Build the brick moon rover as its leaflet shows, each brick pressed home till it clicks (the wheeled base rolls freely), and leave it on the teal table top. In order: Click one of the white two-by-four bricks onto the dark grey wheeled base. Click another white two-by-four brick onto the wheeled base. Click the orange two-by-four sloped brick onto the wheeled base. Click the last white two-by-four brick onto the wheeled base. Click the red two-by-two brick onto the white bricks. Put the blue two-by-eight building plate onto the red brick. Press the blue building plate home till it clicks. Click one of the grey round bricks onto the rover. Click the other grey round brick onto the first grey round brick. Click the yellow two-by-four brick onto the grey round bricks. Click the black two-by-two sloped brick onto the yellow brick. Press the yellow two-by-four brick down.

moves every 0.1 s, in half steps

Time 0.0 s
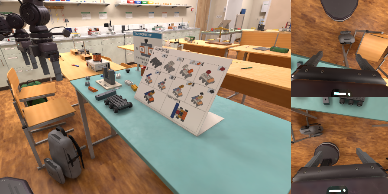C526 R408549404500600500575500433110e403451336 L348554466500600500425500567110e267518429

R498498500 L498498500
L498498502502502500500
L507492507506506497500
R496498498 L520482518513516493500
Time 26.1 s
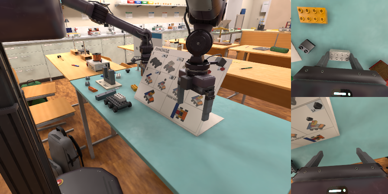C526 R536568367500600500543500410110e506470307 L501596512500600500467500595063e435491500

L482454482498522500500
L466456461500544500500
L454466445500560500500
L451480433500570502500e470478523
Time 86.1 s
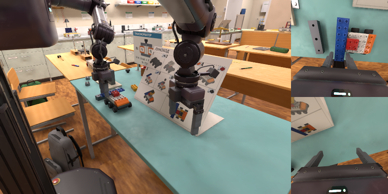C526 R527574358500600500538500407110e493476300 L447585438500600500558500419040e433483503

L496486500
L498472502498500500460
L515468512
L535472526
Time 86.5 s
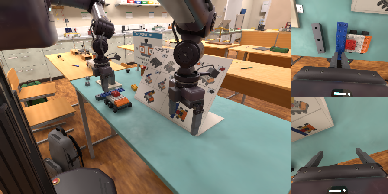C526 R527574358500600500538500407110e493476300 L450579440500600500558500419005e432480504

L541486530
L533502525
L518506514
hold
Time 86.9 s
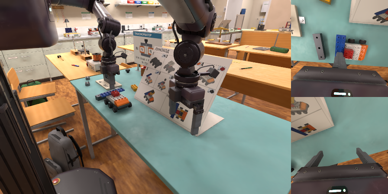C526 R527574358500600500538500407110e493476300 L456579444500600500558500419000e430478506

hold
hold
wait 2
L496500498
hold
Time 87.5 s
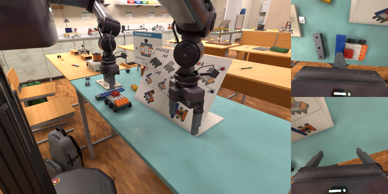C526 R527574358500600500538500407110e493476300 L456579444500600500558500419000e430478506

hold
hold
L498510502
L498520502
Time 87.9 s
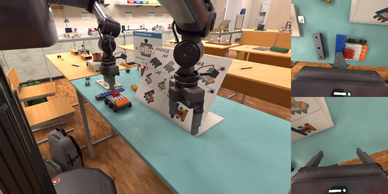C526 R527574358500600500538500407110e493476300 L456581444500600500558500419000e430479505

L498520502
L498514500
L498510500
L496514502
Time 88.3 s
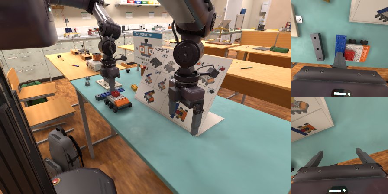C526 R527574358500600500538500407110e493476300 L456582443500600500558500419000e431480505

L496516502
L496518504
L496516502
L494520505
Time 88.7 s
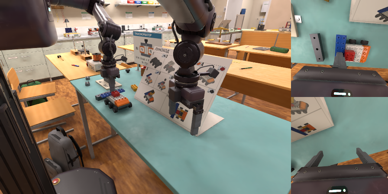C526 R527574358500600500538500407110e493476300 L456583443500600500558499419000e431481505

L494522505
hold
L494510505
L494498505
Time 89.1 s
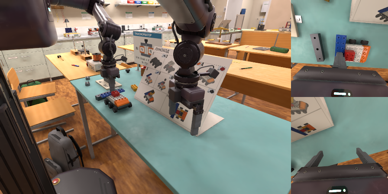C526 R527574358500600500538500407110e493476300 L456583444500600500558500419000e430481505

L496496502
hold
hold
hold
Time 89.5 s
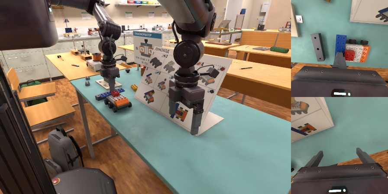C526 R527574358500600500538500407110e493476299 L456583444500600500558500419000e430481505

L498480500e502486500
L496464504500498500540e498474504
L482454520500488500540
L460454542500474500540
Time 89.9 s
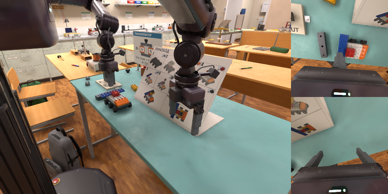C526 R527574358500600500538500407110e493476299 L453575447500600500564500423000e428476507

L441474567500460500540
L426500582500450500540
L421512589500446500540
L421512591500446500539
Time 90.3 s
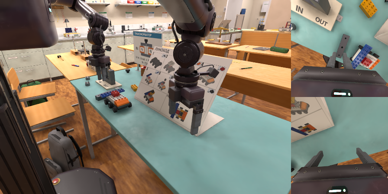C526 R527574359500600500538500407110e493476299 L437574465500600499588500453029e401475518

L423510589500446500500
L423510587502446500500
L423512587502446502500
L421512589500446502500
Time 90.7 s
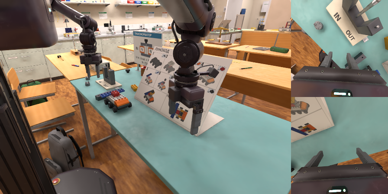C526 R527574358500600500538500407110e493476300 L420577485500600500600500493046e365474516

L423510589500446500500
L423512587500446500500e395498443
L432518578502452500500
L442526562502460500500
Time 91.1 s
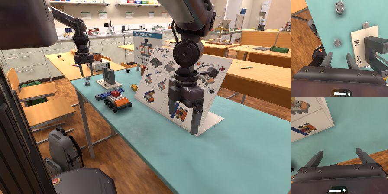C526 R527573358500600500538500407110e493476300 L405580503500600500595500532046e342473504

L464534538500476502500
L488534515500492500500
L498520502
hold
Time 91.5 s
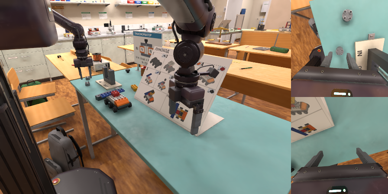C526 R527574359500600500538500407110e493476300 L402586507500600500592500538046e341472504

hold
hold
hold
hold
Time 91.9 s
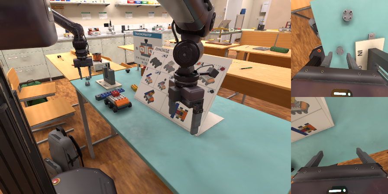C526 R527574358500600500538500407110e493476300 L401586507500600500592500538046e341472504

hold
L502498498
hold
hold
hold
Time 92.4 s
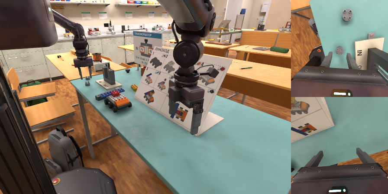C526 R527574359500600500538500407110e493476300 L402586507500600500592500538046e342472504

L500508498500498500500
L500520498e522494520
L498532500e533492525
L498540500e539496528
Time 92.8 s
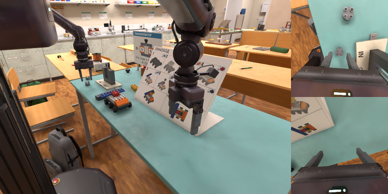C526 R527574358500600500538500407110e493476300 L402591507500600500592500539046e346471507

L498534498e535500522
L498524498500500500460
L498510498500500500460
L500502498502500500460
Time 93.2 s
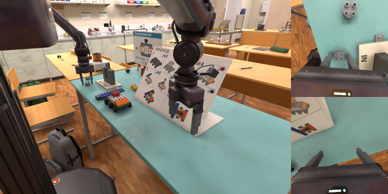C526 R527574359500600500538500407110e493476300 L402596507500600500592500539046e351471510

hold
L498498498500500500467
hold
L498496500
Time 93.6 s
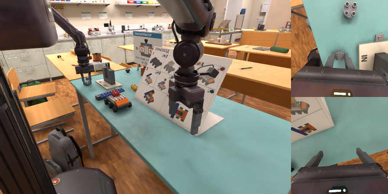C526 R527574359500600500538500407110e493476300 L402596507500600500592500539030e351471510

L500480498
L501460494
L514440480
L530428461500496500500
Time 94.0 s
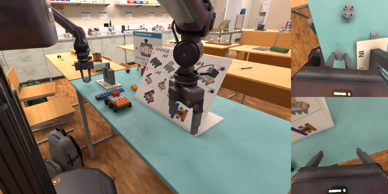C526 R527574359500600500538500407110e493476300 L403588505500600500592500539030e346470507

L550440438500494500500
L568460418500494500500
L577474407500494500500
L576480405500492500500
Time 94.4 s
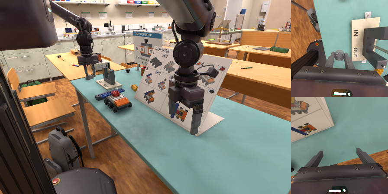C526 R527574358500600500538500407110e493476300 L417578488500600500590500543030e357472513

L576484405500492500500e641522543
L574484406498492500500
L575484408500492500500
L574484406500492500500
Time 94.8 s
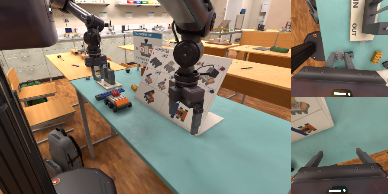C526 R527574359500600500538500407110e493476300 L435575468500600500587500549030e390477519

L576484405498492500500
L576484405498492500500e656492451
L574484404500492500500e654468437
L575484408500492498500e629472428
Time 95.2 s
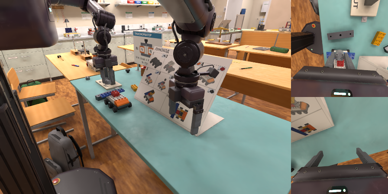C526 R527574358500600500538500407110e493476300 L452572447500600500584500554030e425476509

L567494414500494500500e606480422
L558504425500494500500e585484429
L535520454e549504451
L512530483498498498500e518514478
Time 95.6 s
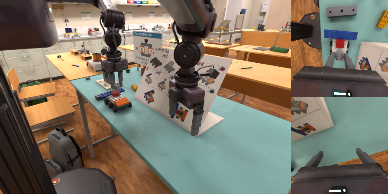C526 R527574358500600500538500407110e493476300 L465573431499600501582500558030e444474494

L502520498e503510494
L496506502e500506498
Le498504502
hold
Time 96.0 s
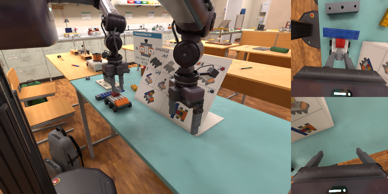C526 R527574358500600500538500407110e493476300 L465576431500600500581500558030e444475494

L498500500
L498512500
L498524500
L498528500
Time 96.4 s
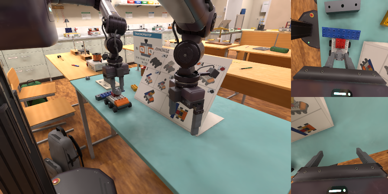C526 R527574358500600500538500407110e493476300 L465579430500600500581500558030e444477493

L496528500
L496516502
L496504502
hold
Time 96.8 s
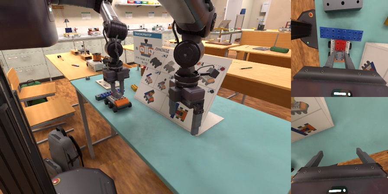C526 R527574358500600500538500407110e493476300 L465582430500600500581500558030e444479493

hold
hold
hold
L496498502
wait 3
L496504500
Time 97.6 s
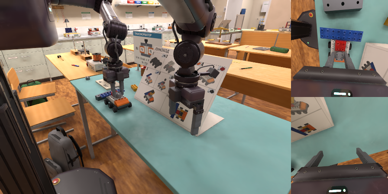C526 R527574358500600500538500407110e493476300 L465582431500600500581500558030e444479493

L496508500
L498510500
L498514500
L496518502
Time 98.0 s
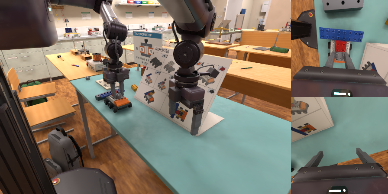C526 R527574358500600500538500407110e493476300 L465584430500600500582500558030e444480493

L496518502
L496520502
hold
L494510505
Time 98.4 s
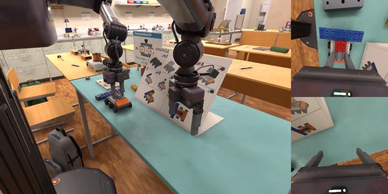C526 R527574358500600500538500407110e493476300 L465584430501600499582500558030e444480493

L494502505
L496500502
hold
hold
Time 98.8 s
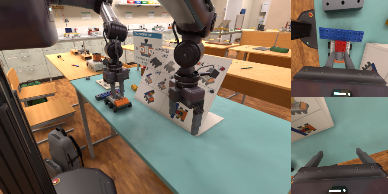C526 R527574358500600500538500407110e493476300 L465584431500600499582500558030e444480493

hold
L496500500502500500514
hold
hold
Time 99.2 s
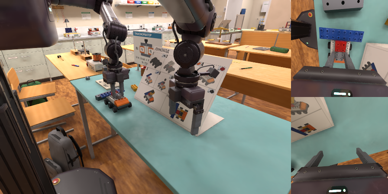C526 R527574358500600500538500407110e493476300 L465584431501600500582499558030e444480493

hold
hold
hold
L498496502
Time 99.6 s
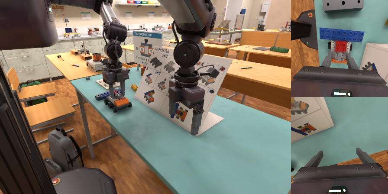C526 R527574358500600500538500407110e493476300 L465584431500600500582500558044e444480492

L498480502
L496462504500498500500
L482450522498492500500e480464524
L467448546498482500500e457462547
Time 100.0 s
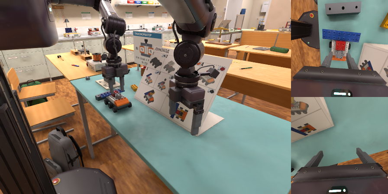C526 R527574358500600500538500407110e493476300 L464578431500600500581500559044e442475496

L450468574500472500500
L434494594500466500500
L428506602500464500500
L428508600500462500500
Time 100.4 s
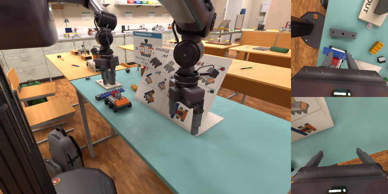C526 R527574358500600500538500407110e493475300 L451573452500600500563500578044e420473512

L430508598500462500500e362494549
L430506600500462502500e355494534
L430506600500462502500e349498518
L428508600500462500500e343504497
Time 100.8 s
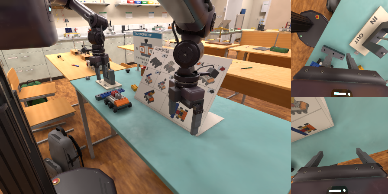C526 R527574358500600500538500407110e493476300 L435575474500600499537501593044e387472520

L428506600502462500500e351508480
L428506600502462500500
L430506600500462500500
L430506600500462502500
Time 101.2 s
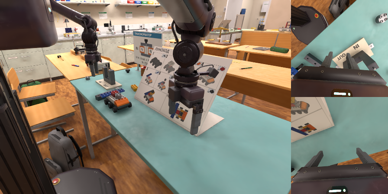C526 R527574358500600500538500407110e493476300 L420576497501600499508501600044e355473512

L430506600502462502500
L430506600502462500500
L430506598500462500500e459500470
L432508598500462500500e472502479
